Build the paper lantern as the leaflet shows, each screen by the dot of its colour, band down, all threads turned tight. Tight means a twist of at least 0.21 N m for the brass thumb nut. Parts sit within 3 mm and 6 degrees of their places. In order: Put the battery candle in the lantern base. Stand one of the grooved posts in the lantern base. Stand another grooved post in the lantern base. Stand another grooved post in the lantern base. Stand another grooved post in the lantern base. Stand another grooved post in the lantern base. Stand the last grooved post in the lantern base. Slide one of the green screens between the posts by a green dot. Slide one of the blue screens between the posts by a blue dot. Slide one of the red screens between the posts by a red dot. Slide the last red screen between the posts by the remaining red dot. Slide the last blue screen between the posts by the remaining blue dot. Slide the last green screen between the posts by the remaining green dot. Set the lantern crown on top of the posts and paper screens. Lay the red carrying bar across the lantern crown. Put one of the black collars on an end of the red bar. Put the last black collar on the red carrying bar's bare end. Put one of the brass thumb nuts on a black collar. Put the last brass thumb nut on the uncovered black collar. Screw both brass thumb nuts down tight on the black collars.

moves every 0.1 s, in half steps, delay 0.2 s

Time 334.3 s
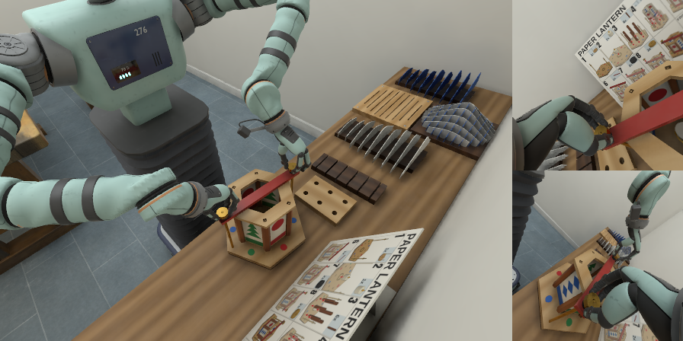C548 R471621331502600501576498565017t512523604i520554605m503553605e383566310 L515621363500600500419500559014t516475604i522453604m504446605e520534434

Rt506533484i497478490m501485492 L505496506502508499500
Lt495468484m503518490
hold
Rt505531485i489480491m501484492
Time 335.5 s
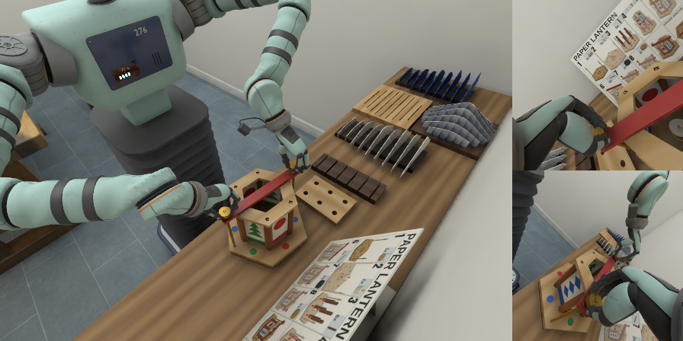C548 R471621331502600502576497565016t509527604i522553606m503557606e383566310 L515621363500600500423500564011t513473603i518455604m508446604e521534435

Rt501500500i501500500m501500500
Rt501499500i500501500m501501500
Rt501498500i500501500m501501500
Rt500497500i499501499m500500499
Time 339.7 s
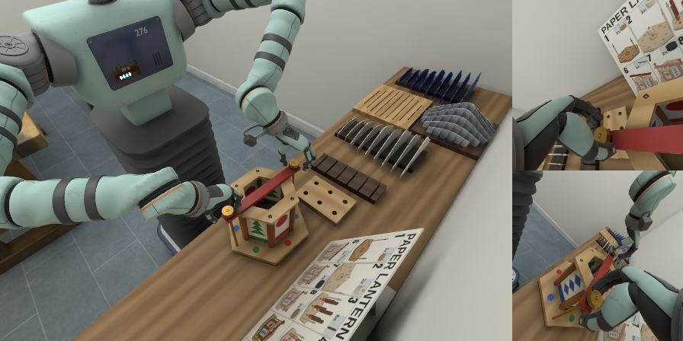C548 R472621331502600501577498564038t512514605i520564606m505566606e383566310 L517621366500600501403500523037t513485604i520436605m506436605e516532427

Rt500505500 Lt500496500i500505500m500505500
Rt500505500 Lt500501500i500505500m500505500
Rt500505500 Li500505500m500505500
Rt500505500 Li500505500m500505500
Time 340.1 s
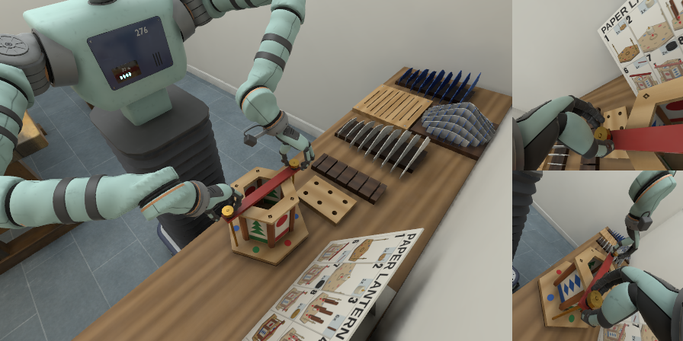C548 R472621331502600501577498564032t513521605i520564606m505566606e383566310 L517621366500600501403500523027t513482605i520442605m506442605e516532427

Rt500504500 Li500505500m500505500
Rt500505500 Li500505500m500501500
Rt500505500 Li500506500
Rt500505500 Li500506500
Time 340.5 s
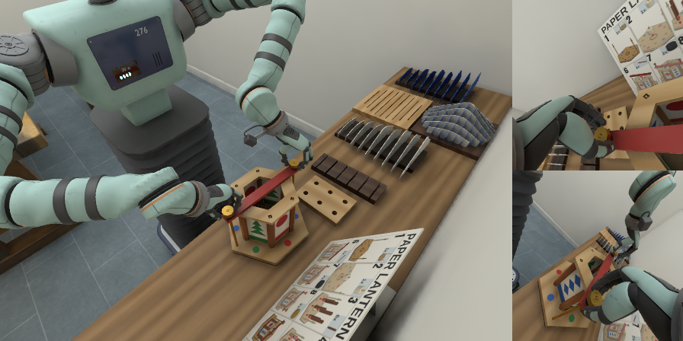C548 R472621331502600501577498564026t513526605i520564606m505566606e383566310 L517621366500600501403500523023t513483605i520448605m506447606e516532427

Rt500505500 Li500506500
Rt500507498i500493499m500496499 Lt501492499i499504499m499504499
Rt502520491i499486497m500489497 Lt502479495i497509496m499510496
Rt504531482i498480494m499482494 Lt503468488i496515492m499516492
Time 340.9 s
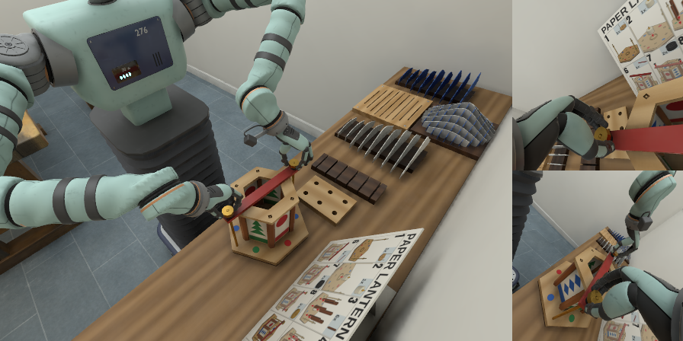C548 R472621331502600501577498564023t513530605i520564606m505566606e383566310 L517621366500600501403500523021t513483604i521453606m506446606e516532427

Lt504464484i496518490m499518490
Rt503530483i497480494m500483494 Lt504464484m498520490
Rt501529483i497480494m500482494 Li495513493
Ri497484495m501479493 Lm498521489
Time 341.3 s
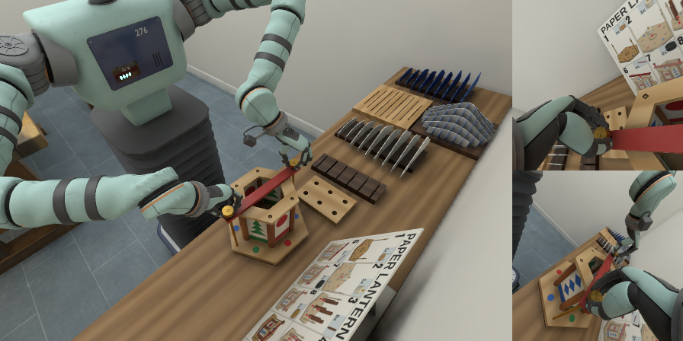C548 R472621331502600501577498564015t516535603i521559605m504565605e383566310 L516621366500600501403500524014t513478604i520457604m506447605e516532427

Rt500524485m501476491 Lt501474487i498510496m496518490
Lt503482491i497512495m499507498
Rt500519490i498490497m502479493 Lt504480489i496514494m499508497
Rt500519490 Lt501505504i501497502m501491505
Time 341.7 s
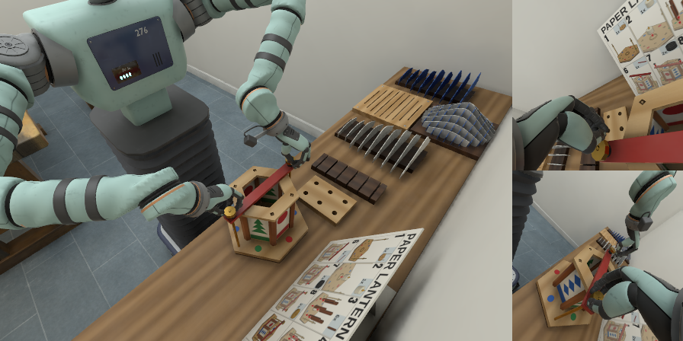C548 R472621331502600501576498564012t515537602i521556604m503566605e383566310 L517621366500600501403500523000t512463600i519461603m505461600e516532427

R498496501t500516492i498492498m501484495 L497496502t501503504
R501496502t500506498i499497500m500494499 L498488501t500502503
R504496502t500500499i500501500m499500500 L498480501t500498502
R508496501t500500499i500501500m500502500 L498476501t501491497i499506498m500504499
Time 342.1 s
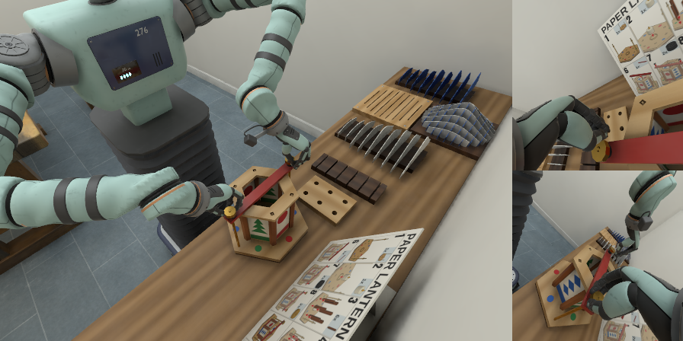C548 R472621331502600501577498564013t514535603i521556605m503566605e384566310 L517620366500600501403500523000t513465604i520458605m505454604e516532427

R511496501t500500499i500502499m500502500 L498480501t503479490i497512495m499511495
Rt500500499i500503500m500503500 Lt505470482i495516492m499516492
Rt499494500i499506500m500506500 Lt505473484i494513493
Rt498481501i500512501m501509500 Lt504478486i495510494
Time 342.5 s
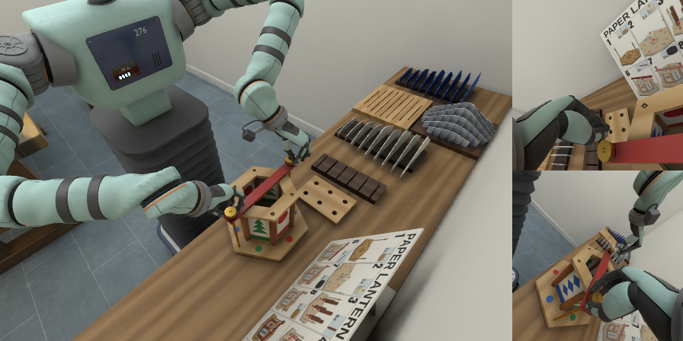C548 R473621331502600501577498564018t515532603i521558605m503568605e385566310 L516617366501600501403500523000t512461603i521460605m505455604e516530428

Rt497477500i499512500m502506500 Lt503484490i496508495m500509495
Rt498484500i499505500m502502500 Lt501491495i499505498m500505498
Rt499494500i499499500m502498500 Lt500499499i500501500m500502500
Rt500502501i500495501m501496500 Lt499502500i500499501m500500501
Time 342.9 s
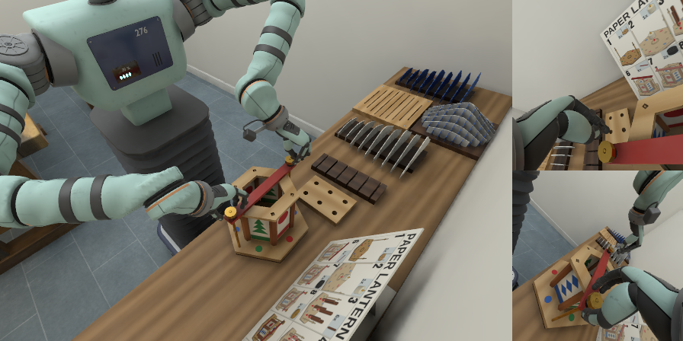C548 R474621331502600501577498564047t513513604i521570605m504576605e385566310 L517617366500600501403500523000t513455601i520463603m505458603e516530428

Ri500496500m500495500 Lt498510502i501493503m501493502
Rm500495500 Lt498523502i502481503m500485502
Rm500495500 Lt498528502i501478502m500476502
Rm500495500 Lt499524501i501480501
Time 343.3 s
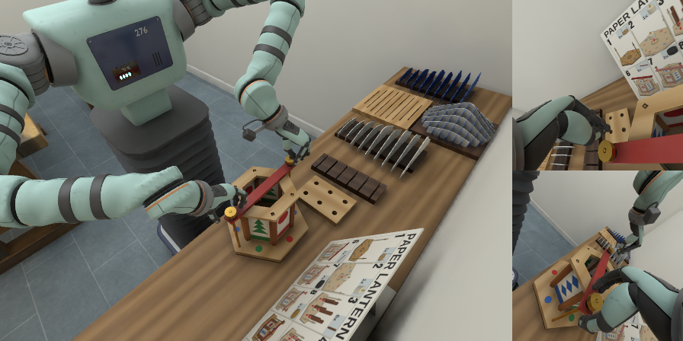C548 R474621331502600501577498564044t512512605i520566605m505572605e385566310 L517617366500600501403500523000t513459601i522459605m505456604e516530428

Rt500504499i500498500m500499499 Li500487498
Rt500500499i500501500m500499500 Lt501506500i499492498m501496499
Rt500499500i500501500m500499500 Li498496499
Rt500498500i500501500 Lt501501501
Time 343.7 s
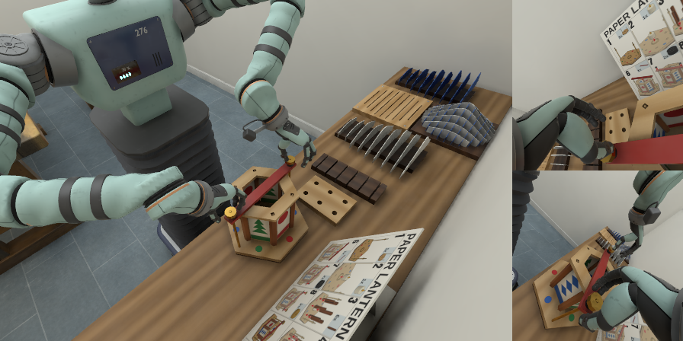C548 R474621331502600501577498564039t513515604i520565605m505567605e385566310 L517617366500600501403500523038t511486603i523436607m504434606e516530428

hold
L496498505t501500501i499500499
R501496502 L491498515
R504498502 L487496523
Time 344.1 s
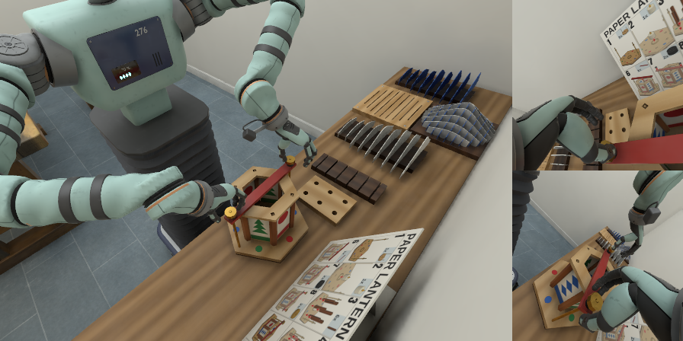C548 R474621331502600501577498564040t513513604i520566605m505566605e385566310 L517617366500600501403500523042t512488604i521434606m505433605e516530428

R507498502 L484496525
R505496504 L487500523
R502496503 L493506513
L496512505
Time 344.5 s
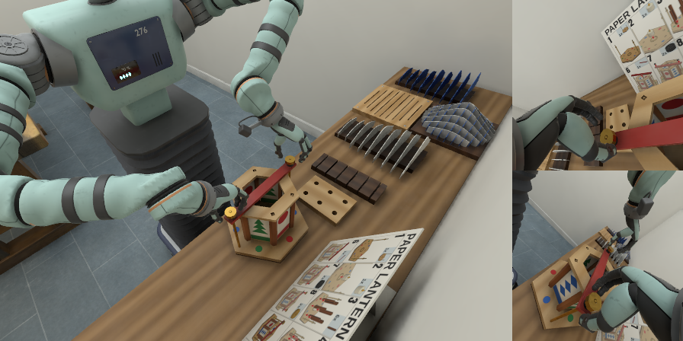C548 R476621331502600501577498564040t513513604i520566605m505566605e387566311 L514617371500600500403500523042t513488604i520434605m505433605e517528430

L498516501
L498514501
L498506501
hold
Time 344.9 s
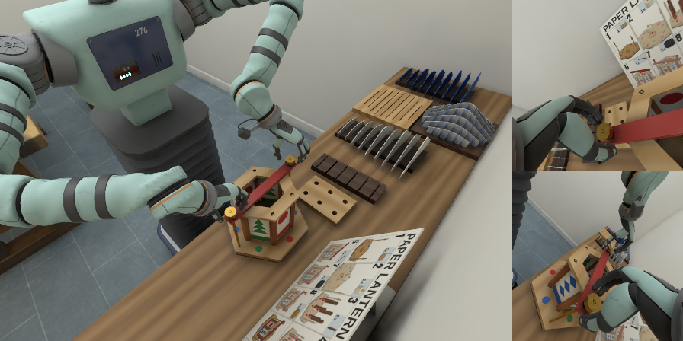C548 R476621331502600501577498564040t513513604i520566605m505566605e387566311 L513620371500600501403500523042t513488604i520434605m505433605e517531429

hold
Rt500504500i500496500m500496500
Rt500505500i500495500m500495500
Rm500495500 L500498503
Rt500504500i500496500m500495500
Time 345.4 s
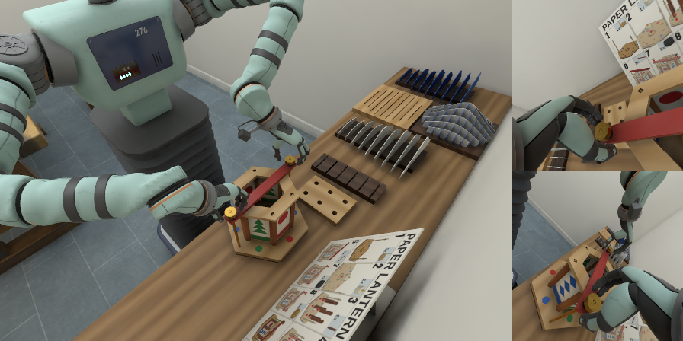C548 R476621331502600501577498564035t513515604i520563605m505563605e387566311 L513621371500600501403500523042t513488604i520434605m505433605e517531429

Rt500504500i500496500m500495500
Ri500496500m500495500
Rt500504500i500496500m500495500
Rt500504500i500496500m500495500
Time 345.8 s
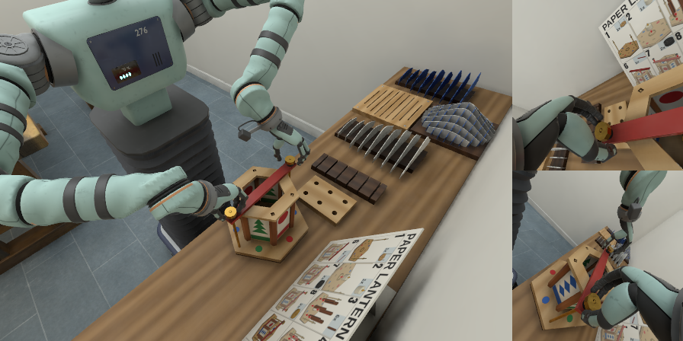C548 R476621331502600501577498564025t513520604i520558605m505557605e387566311 L514621371500600501403500523042t513488604i520434605m505433605e517531429

Rt500499500i500496500m500500499
Rt500501500i500499500m500498499
Rt501514496i499495498m500492497
Rt502524492i498490497m500488496
hold
Ri499490497m499488495
hold
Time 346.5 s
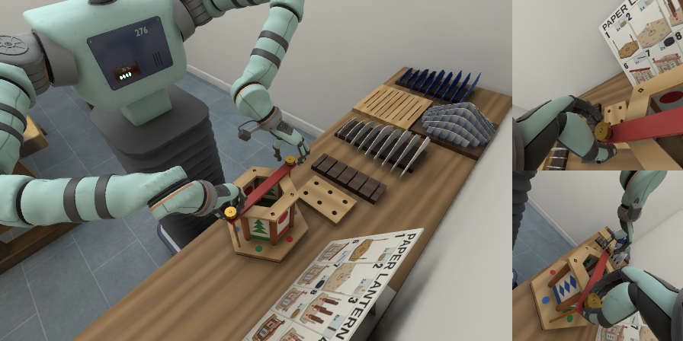C548 R476621331502600501577498564019t513523604i520554605m505555605e387566311 L513621371500600501403500523042t513488604i520434605m505433605e517531429

hold
Lt500499500i500501500m500501500
Lt500495500i500505500m500505500
hold
Lt500495500i500505500m500505500
Lt500496500i500504500m500505500
Lt500496500i500504500m500505500
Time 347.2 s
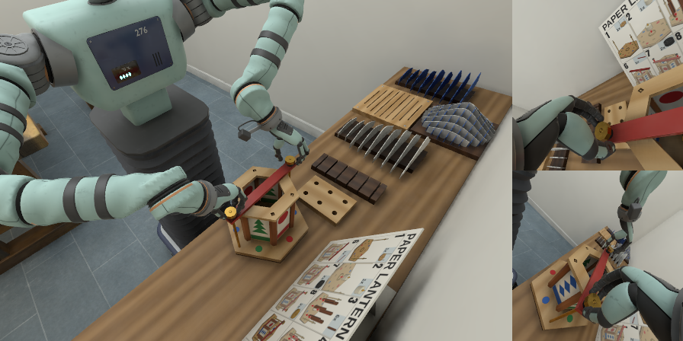C548 R476621331502600501577498564019t514523604i520554605m505555605e387566311 L513621371500600501403500523032t513483605i520439605m505438605e517531429

Lt500496500i500504500m500505500
Lt500496500i500504500m500505500
Lt500496500i500504500m500499500
Lt500498500i500499500m500499500
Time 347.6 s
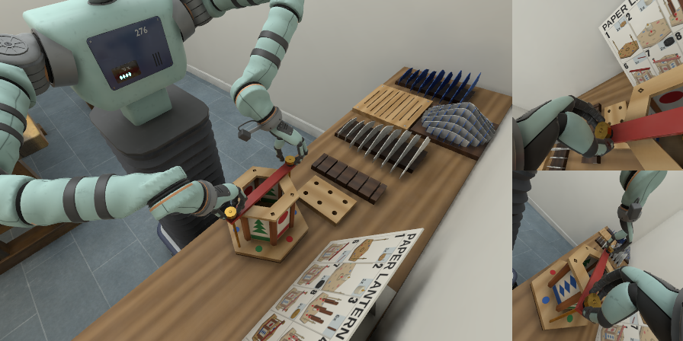C548 R476621331502600501577498564019t514523604i520554605m505555605e387566311 L514621371500600501403500523024t513479605i520443605m505443606e517531429

Lt500491498i499504499m500505498
Lt501481494i498510497m500511496
Lt502478492i498512496m499512495
Rt500521493 Li499512496m499512495
Lm499512496
hold
Li498511497
L498496501500502500500
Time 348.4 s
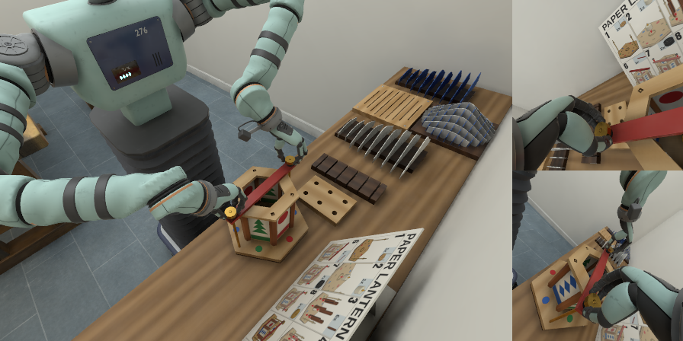C548 R476621331502600501577498564019t513523604i520554605m505555605e387566311 L514621371500600501403500523019t514476604i521445605m505444605e517531429

L498496501500530500500
L500496503500570500500
L500496503500564500500t500478492
L497496502498530501500t497475490i498514496m501512495
Rt500524491i498490496m500488495 Lt496472488i498516495m501512495
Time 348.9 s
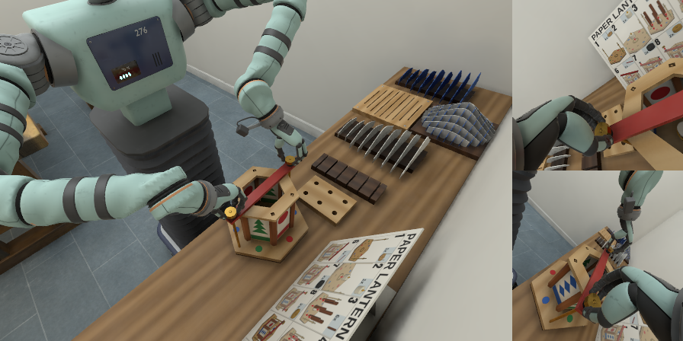C548 R476621331502600501577498564019t513523604i520554605m505555605e387566311 L514621371501600501415500552019t518476604i520444605m504446605e521533438

Rt500527489i498489496m500487494 Lt498471487i498518494m500512494
Rt501530487i498487495m500485493 L496496498500500500500
L496496498500512500500
L496496498500526500500
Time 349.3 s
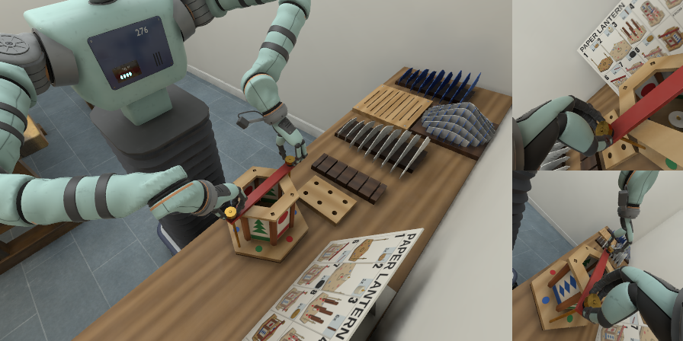C548 R476621332502600501577498564018t513523604i520553605m505554605e387566311 L514621372500600501419500558018t514475604i520444606m504447605e522533439

L496496498500522500500
L494498499500510500500
hold
L493496498
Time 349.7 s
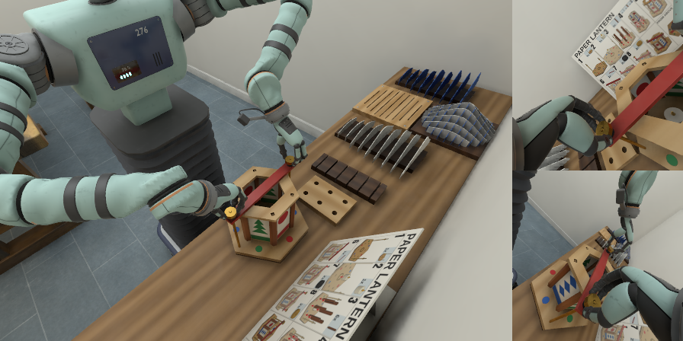C548 R476621332502600501577498564018t513523604i520553604m505554605e387566311 L514621372501600501427500568017t515475604i520443606m504448604e523534442

Rt500527489i498488496m500487494 Lt499474489i498517494m501509496
Rt500513497i499495499m500494498 Lt498488496i499508498m501504498
Rt500499500i500501500m499500500 Lt500501500i500499500m499500500
Ri500501500m499501500 Lm500499500
Rt500499500i500502500m500502500 Lt500501500i500499500m500499500
Rt500499500i500502500m500502500 Lt500501500i500498500m500498500
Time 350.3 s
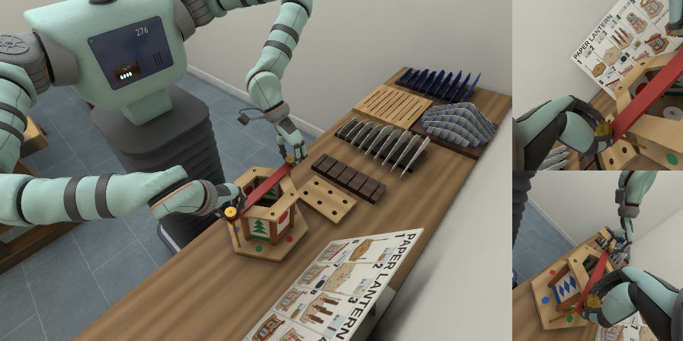C548 R476621332502600501577498564022t514520605i521555605m505555605e387566311 L514621371501600501427500569021t515477604i520441606m503446605e523533442

Rt500497500i500504500m500504500 Lt500503500i500496500m500497500
Rt499491499i500510500m500509500 Lt499510500i500492500m501490500
Rt499492500m500509500 Lt498510500m501487499
Ri499507500 L498498501t498507500i500496499m502490499
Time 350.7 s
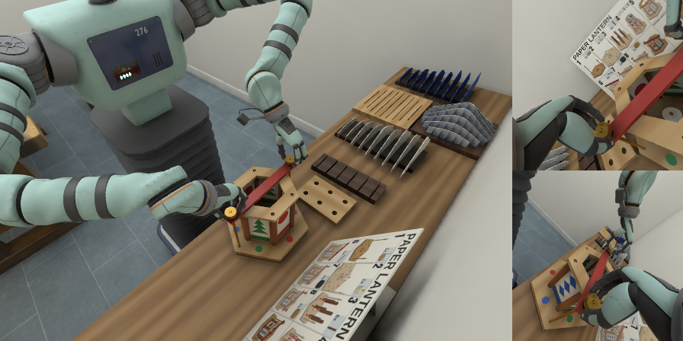C548 R476621331502600501577498564030t513517604i521560605m505560605e387566311 L514621371501600501427500569029t515481604i520437606m503441605e523533442

Rt500498500 Lm501497500
hold
R498496501
R498482501 L498482501e496486498
R498460501 L498460501e495470506
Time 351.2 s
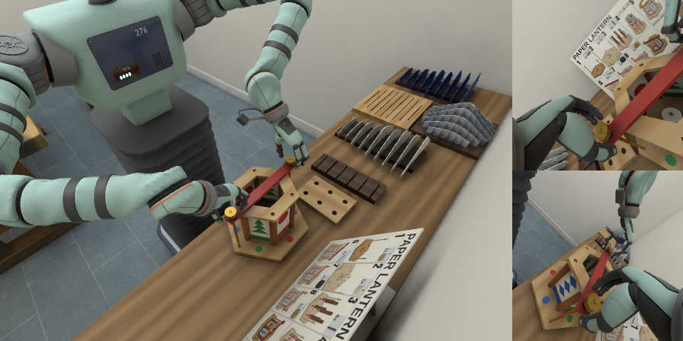C548 R476621331502600501577498564042t513512604i520566605m505567605e387566311 L514621371501600501427500569042t513488604i520433605m505433605e523533442

R488446497500508500500 L503446510500508500500e498464527
R474444492500520500500 L510442525500520503500e503462556
R452452484498526501500 L518452549500528503500
R428468475500530503500 L528470572500530500500
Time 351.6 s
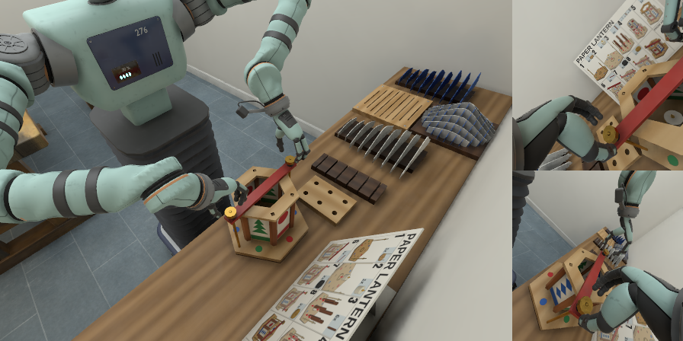C548 R474613330502600501579498561042t513512604i520566605m505567605e383560309 L514613372500600501431500572042t513488604i520433605m505433605e523526449

R415478469501530502500 L535480584500530500500
R414484468501528502500 L536482586500530503500
R425486472500526503500 L531484572498526501500
R442488477500520503500 L524488557500520500500
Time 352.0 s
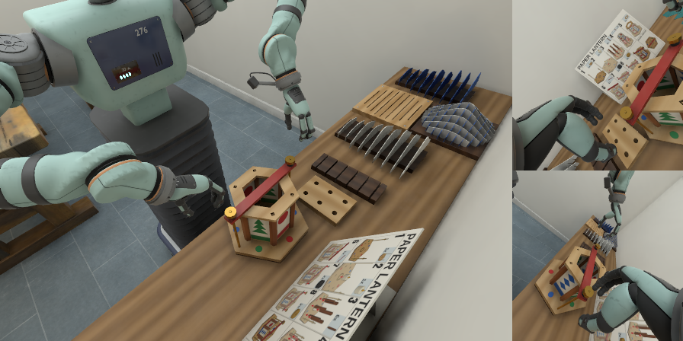C548 R459606325501600500591499542042t513512604i520566605m505567605e363552307 L521606388500600500448500586042t513488604i520433605m505433605e523524474

R463492485501512502500 L515494536503512500500
L507496515
hold
R500498500
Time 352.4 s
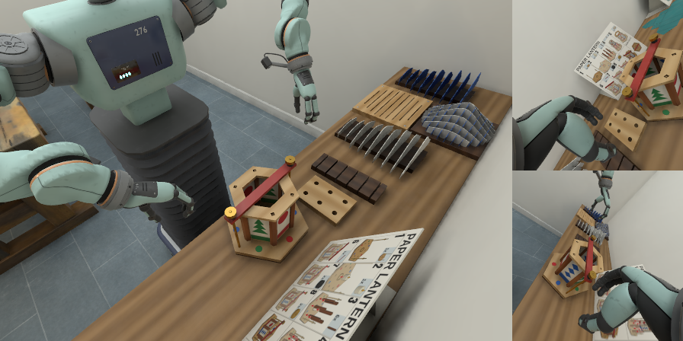C548 R448604320501600500596499529042t513512604i520566605m505567605e354549308 L526605398499600500460500592042t513488604i520433605m505433605e521523484

hold
hold
hold
hold
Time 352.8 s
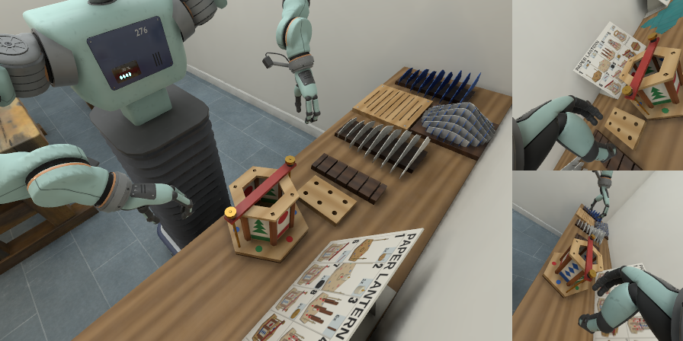C548 R448605320500600501596500530042t513512604i520566605m505567605e354549308 L526605398499600500460499592042t513488604i520433605m505433605e521523484

hold
hold
hold
hold
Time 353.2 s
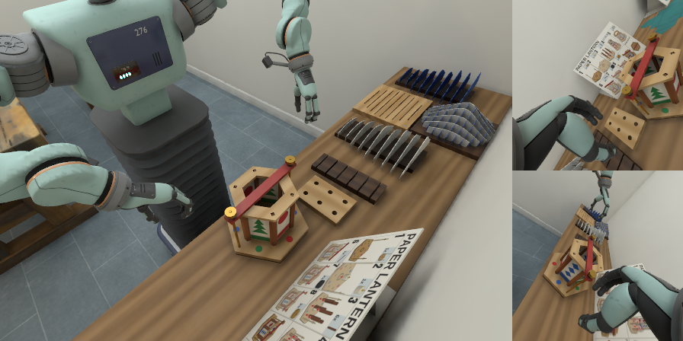C548 R448605320500600501596500530042t513512604i520566605m505567605e355549308 L526605398499600500460499591042t513488604i520433605m505433605e521523484

hold
hold
hold
hold
